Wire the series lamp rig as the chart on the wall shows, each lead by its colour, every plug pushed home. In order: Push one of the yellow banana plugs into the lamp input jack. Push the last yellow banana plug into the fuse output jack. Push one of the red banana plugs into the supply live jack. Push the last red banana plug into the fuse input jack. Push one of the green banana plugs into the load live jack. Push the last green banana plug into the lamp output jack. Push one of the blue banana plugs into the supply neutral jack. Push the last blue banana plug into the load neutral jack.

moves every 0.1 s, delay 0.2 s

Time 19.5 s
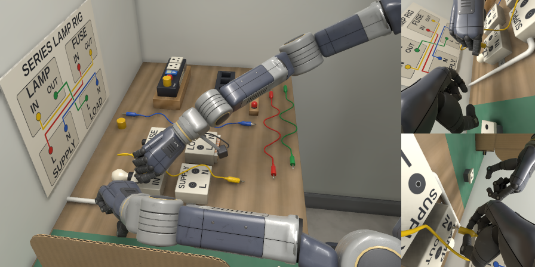C540 R463658405426562526467500406002t517534607i518556608m506545562r490544556l478542551e569613464 L457655367453588509525524406015t517474607i517432608m506456575r490460566l479461560e558611311

R501499500
R500500500
R500501500
R501502500
R502502500
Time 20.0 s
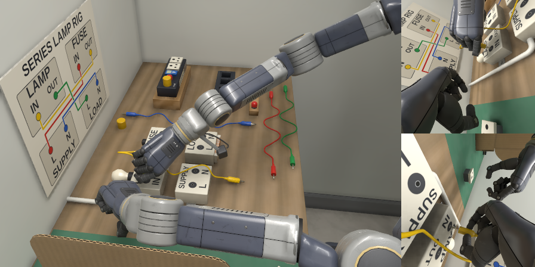C540 R463658404426562526467500406002t517534607i518556608m506545562r490544556l478542551e568613464 L457655367453588509525524406015t517474607i517432608m506456575r490460566l479461560e558611311

R502502500
R501502501
R502502501
R503501500
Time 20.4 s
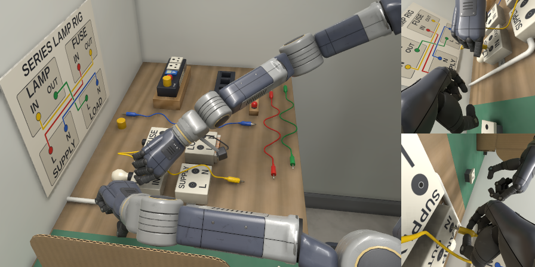C540 R463660404426562526467500406002t517534607i518556608m506545562r490544556l478542551e568613463 L457655367453588509525524406015t517474607i517432608m506456575r490460566l479461560e558611311

R505499500
R505500500
R505500500
R504500500
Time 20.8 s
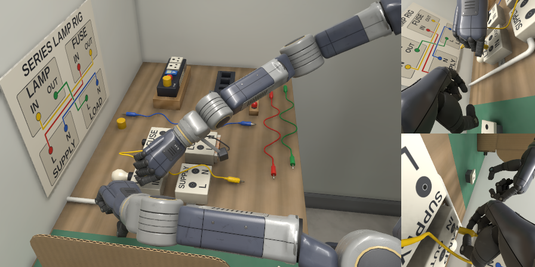C540 R464660404426562526467500406002t517534607i518556608m506545562r490544556l478542551e569614464 L457655367453588509525524406015t517474607i517432608m506456575r490460566l479461560e558611311

Rt501512494i502489494
Rt501511494
Rt502513493i503488493
R502500501t502516491i503484490m500500501l501499500
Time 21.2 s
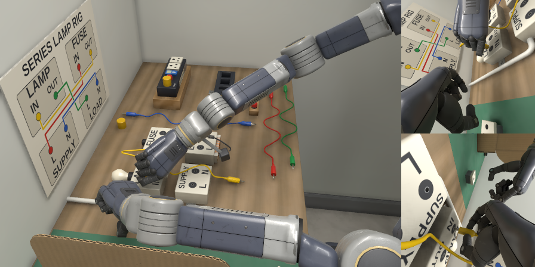C540 R464660404426562526467500406002t517534607i518557608m506545562r490544556l478542551e570614464 L457655366453588509525524406015t517474607i517432608m506456575r490460566l479461560e558611311

R502503501t504523485i505478484r500499501
R502506501t504527481i506475480
R502508501t505528480i506474479
R502508501r500501499
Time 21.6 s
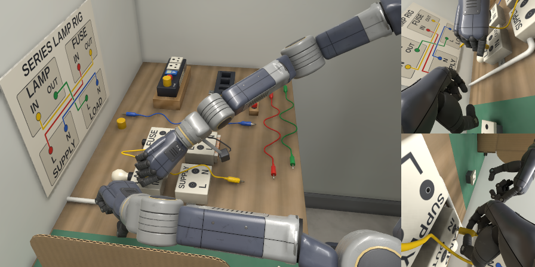C540 R464661404426562526467500406002t517534606i519557608m506545563r490543556l478542551e570615464 L457655366453588509525524406015t517474607i517432608m506456575r490460566l479461560e558611311

R502508501
R502511501
R502513501
R502515501
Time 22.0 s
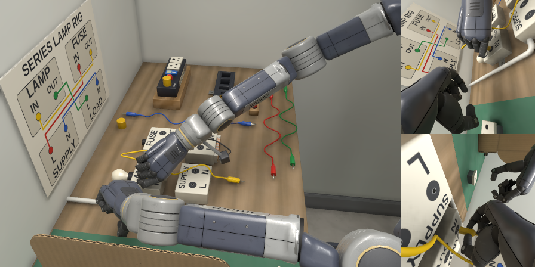C540 R464662404425561525467499406001t516535606i518557608m506545563r490543556l478541551e570615463 L457655367453588509525524406015t517474607i517432608m506456575r490460566l479461560e558611312

R501513500
R501515501501500499500
R501514500
R501515500
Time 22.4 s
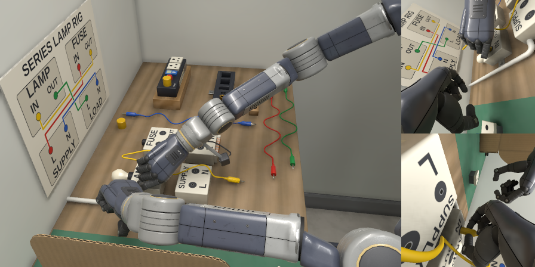C540 R465664404425561525467499406001t515535606i518557608m506545563r490543556l478541551e570615462 L457654367453588509525524406015t517474607i517432608m506456575r490460566l479461560e557611312

R501516500
R501517500
hold
hold
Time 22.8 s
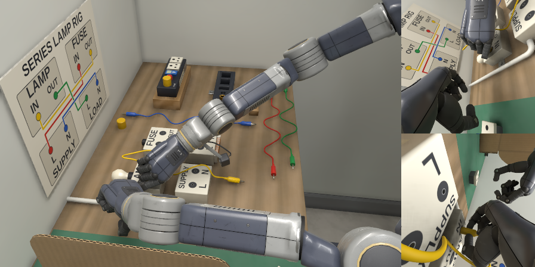C540 R465664404424561525468498405001t514535605i518557608m506545563r490543556l478541551e570616462 L457654367452587509525524406015t517474607i517432608m506456575r490460566l479461560e557611312

hold
R502509502501500499500t507524484i506476481r500499501l500500501
R504503504500500500500t505513494i503488491m500499505r500498503
R504502504t504497501i500504498m500498508r500499505l501498505
Rt503491501i499510499m500500507r500498506l501498508
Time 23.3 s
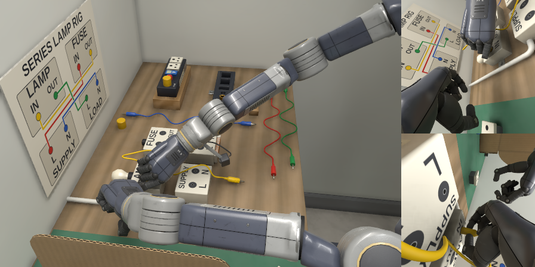C540 R465664404424561524468498405001t514536605i518557609m506545563r490543556l478541551e570616463 L457655367453588509525524406015t517474607i517432608m506456575r490460566l479461560e557611312

Rt503489502i499511500m500500504
R502498501t501490501i499510500m500500502r500499503
R506493499t500497500i499503500m500500503r500500504
R511486499m500500504r499500505 L502500502
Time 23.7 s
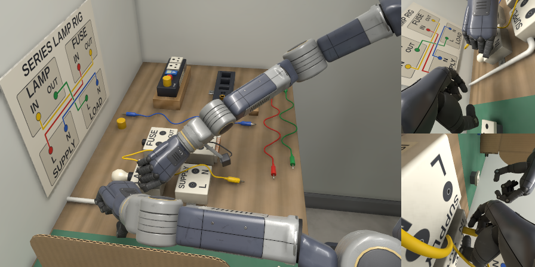C540 R465665405425561524468498405011t517528606i518566607m506544570r490541562l479539558e572617464 L456655366453588509525524406015t517474607i517432608m506456575r490460566l479461560e558611311

R517479506499500500500i500498501m500500503r500500503 L510498508500501500500
R520475517498501500500 L519497517499502499500
R515480535494503498500i500499500 L528499527498505497500
R507487550489505496500r500500499 L535500534497509495500
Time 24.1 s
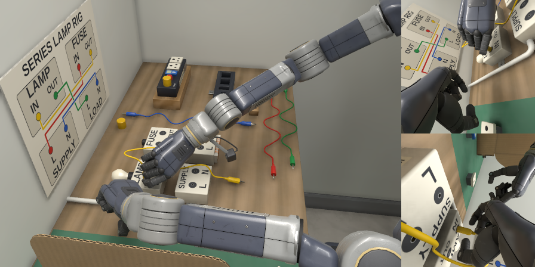C540 R469659406425561524468498405016t517525606i517569608m506543574r490540567l479539559e575619468 L458655368453588510525524406015t517474607i517432608m506456575r490460566l479461560e558612311

R501492555486507495500 L540502540495513493500e496496502
R500493554484508496500 L543503544494516492500e490492506
R501494553484508498500 L544502544493517492500e487491511
R502494552484508500500 L545502544493517492500e485492516
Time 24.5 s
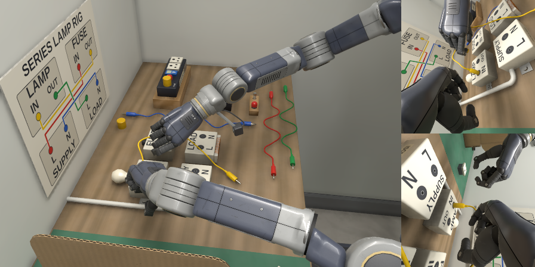C540 R474653424429568520461486409015t517526606i517568608m506543575r490540566l479539559e583618482 L472655382460591511514518403015t517474607i517432608m506456575r490460566l479461560e559612310

R502494551483509501500 L546502544492517492500e484491520
R502494554482511502500e522503514 L545502543492517493500e483491524
R502495552482511504500e529525495 L540504539493513495500
R503495550483511505500 L534507531496508497500
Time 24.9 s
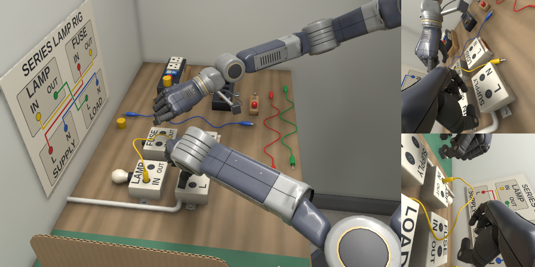C540 R474651446432572511450465421015t517526606i517568608m506543575r490540566l479539559e591613495 L492657401474596509490506401015t517474607i517432608m506456575r490460566l479461560e554608316

R503494547487509506500 L525512517498504499500
R502495543490507505500 L517514505
R502497533494504503500 L508509500
R501497523498502502500 L503503499
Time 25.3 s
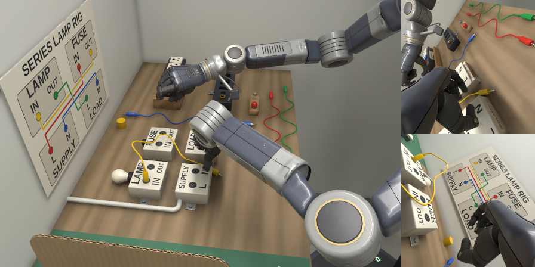C540 R475649469428569505442444441015t517526606i517568608m506543575r490540566l479539559e603625491 L507660414480598504476499403015t517474607i517432608m506456575r490460566l479461560e551608323

R501498512
R501499503
hold
hold
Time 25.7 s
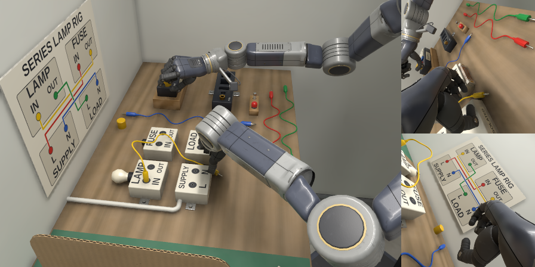C540 R475648480426567504442439446015t517526606i517568608m506543575r490540566l479539559e604627488 L509663414480598504476499403015t517474607i517432608m506456575r490460566l479461560e552610322

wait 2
L500500499
R501499498
hold
R501499498
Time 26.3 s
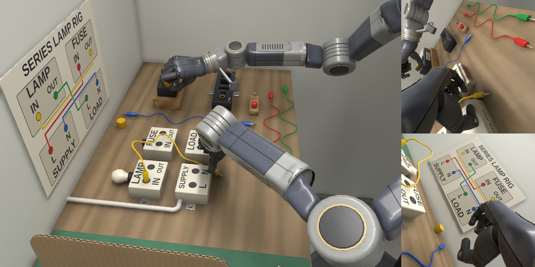C540 R475648480426567504442439446015t517526606i517568608m506543575r490540566l479539559e604627488 L509663414480598504476500403015t517474607i517432608m506456575r490460566l479461560e552610322

hold
hold
L512500499501499505500
L522502499503498511500
